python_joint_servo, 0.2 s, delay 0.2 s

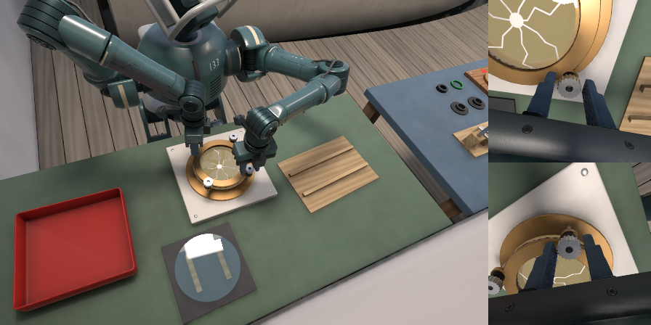R joints 156 15 -129 123 -34 57 173, 299 -62 943, -1 0 -100, -96 29 1, 35. L joints 110 26 -93 99 -71 93 -111, 427 65 943, 0 0 -100, 7 100 0, 35. Torso joints 257. Base. Camera 785 -196 1652, -45 30 -84, 39 91 11
right.servo_j([2.715, 0.265, -2.259, 2.155, -0.590, 0.992, 3.023])
right.gripper.move(0.035)
left.servo_j([1.914, 0.450, -1.618, 1.721, -1.245, 1.625, -1.939])
left.gripper.move(0.035)
torso.move(0.257)
base.move(0.000, 0.000, 0.000)

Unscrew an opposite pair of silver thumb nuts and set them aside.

right.servo_j([2.645, 0.314, -2.189, 2.155, -0.680, 1.046, 2.755])
right.gripper.move(0.018)
left.servo_j([1.935, 0.450, -1.643, 1.723, -1.230, 1.604, -1.592])
left.gripper.move(0.018)
